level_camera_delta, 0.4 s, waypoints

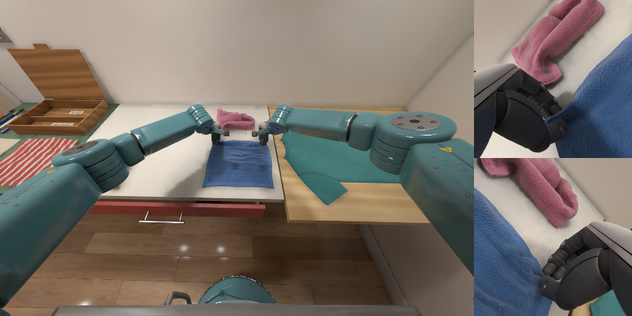R 115 497 506, 0 100 -3, -11 3 99, 5, tips 17 41 120, 21 58 122, 4 64 123. L -92 498 509, 0 100 -3, -10 -3 -99, 6, tips 16 -41 120, 21 -59 122, 4 -66 123. Base. Head 0 50. Camera 623, 0 77 64, 100 0 0

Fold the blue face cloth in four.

R500503497500500500495t502522490i499482494m500488497 L500503497501500500494t503475489i500517494m500512497 B500500500
